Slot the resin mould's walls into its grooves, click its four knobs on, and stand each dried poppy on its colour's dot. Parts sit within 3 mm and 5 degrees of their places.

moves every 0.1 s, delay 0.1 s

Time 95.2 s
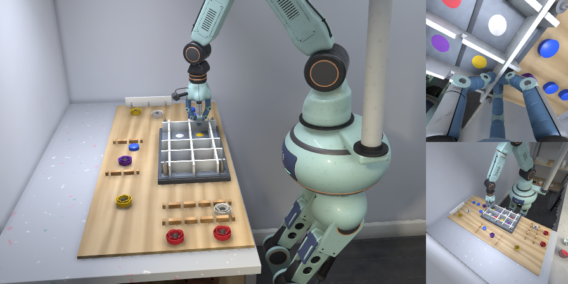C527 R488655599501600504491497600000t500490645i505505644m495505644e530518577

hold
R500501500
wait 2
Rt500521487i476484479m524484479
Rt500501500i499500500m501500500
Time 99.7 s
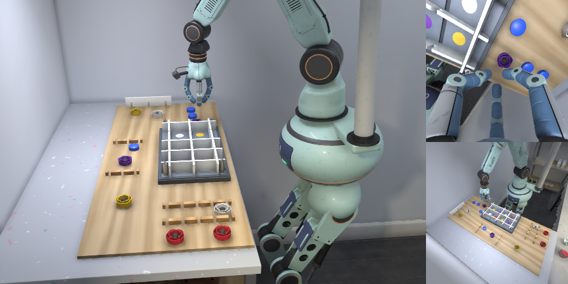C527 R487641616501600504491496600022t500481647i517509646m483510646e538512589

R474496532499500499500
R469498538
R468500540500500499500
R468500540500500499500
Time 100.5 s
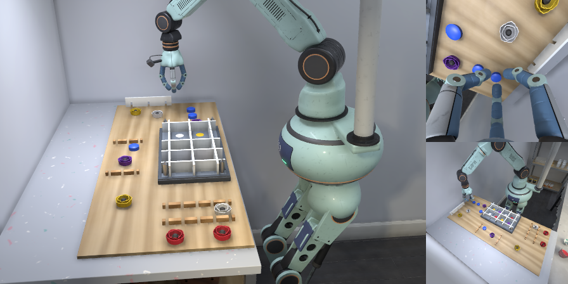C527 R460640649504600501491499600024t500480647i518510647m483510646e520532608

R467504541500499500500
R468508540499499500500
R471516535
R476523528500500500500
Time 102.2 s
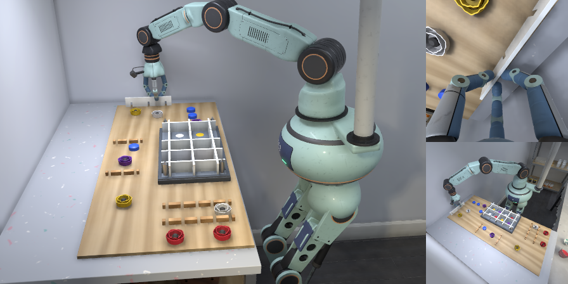C527 R443659670506600500491501600011t500487647i513507647m488507647e507568623

Rt500500499i495497500m500499500
Rt500499499i494497499
R500500500501500500500i494496499
R500499500i494496499
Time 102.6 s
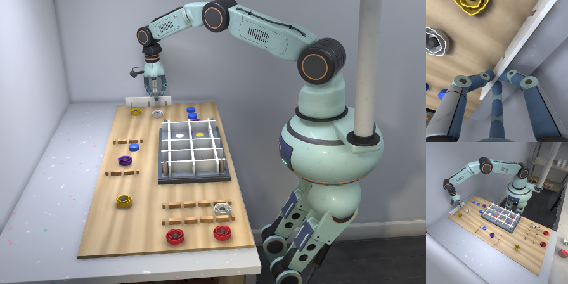C527 R443659670506600500491500600009t500486647i509506647m489507647e507567623

R500496500t500517491i480487485m521488486
R500493500t500533478i465479463m537479465
R500492500t500541464i460475443m542476446
R500495500t500540465m540476448
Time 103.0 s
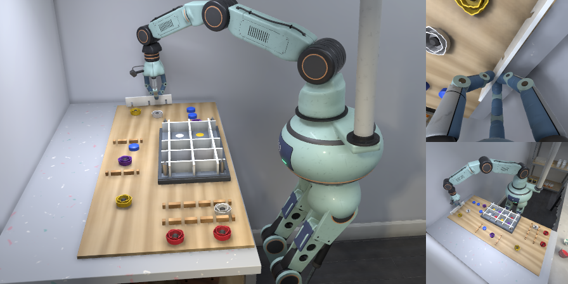C527 R443657670506600501491500600000t500489646i503504645m494504644e507566623

Rt500539466m540476449
Rt500538467
hold
R500497500
R501487498
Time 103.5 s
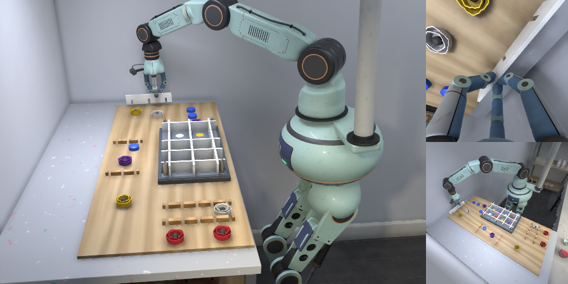C527 R443656670506600501491500600000t500490645i503505645m494505644e507565623

R503475494
R509468483
R516469471
R521477462500499501500
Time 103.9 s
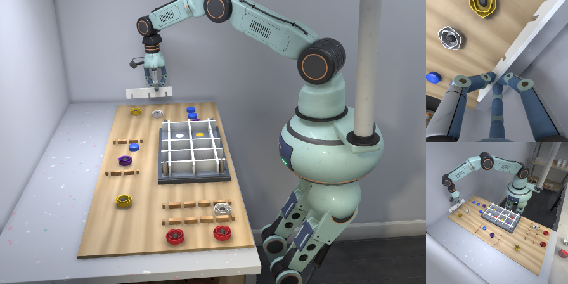C527 R445645665505600501491500600000t500490645i503505645m494505644e511550617

R523487457
R524494456499499500500
R524499456499499500500
R524500455
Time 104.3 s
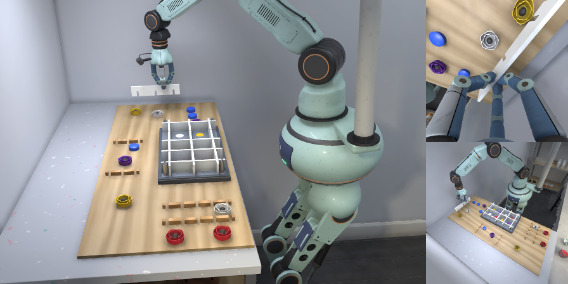C527 R455640647504600501489499599000t500490645i503505645m494505644e519532606

R523500455500499500500
R524500454
R524500456500499500500
R524499456
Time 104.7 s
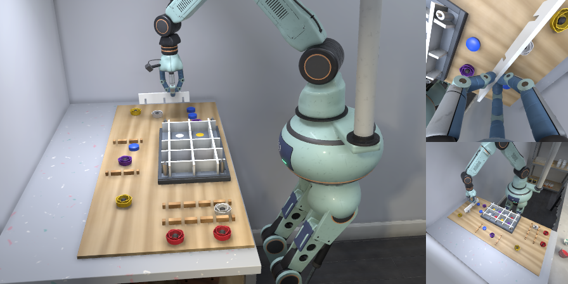C527 R467640624503600502488498599000t500490645i503505645m494505644e526522595

R524499455499499500500
R524500455499499500500
R523500456499499500500
R523500456
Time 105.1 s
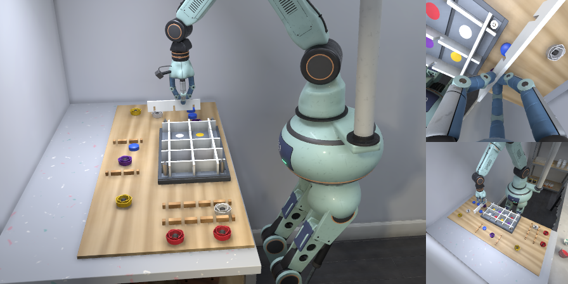C527 R478640605502600502486499599000t500490645i503505645m494505644e534514586

R523501456500499500500
R523502458
R521504461499499500500
R514508472
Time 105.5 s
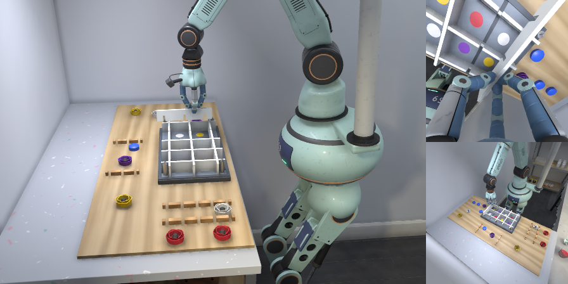C527 R487641588502600503485498599000t500490645i503505645m494505644e540510578

R508510484
R504507493500500500500
hold
hold
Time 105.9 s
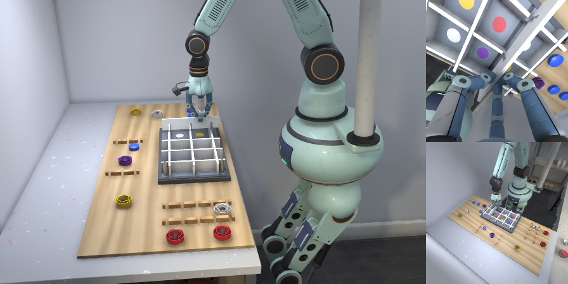C527 R490644582502600502485498599000t500490645i503505645m494505644e540510576

hold
R498504500500499501500
R498508499
R498512499500499501500
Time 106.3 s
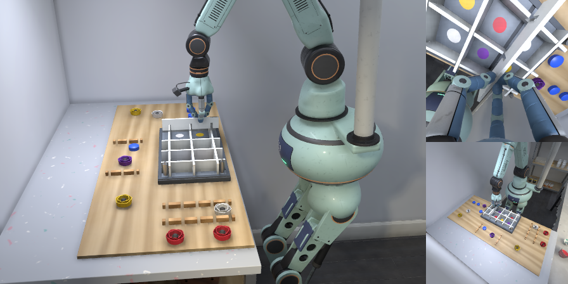C527 R490645582501600502484498599000t500490645i503505645m494505644e538511576

R499514500
R500512500
R500509500
R500510500
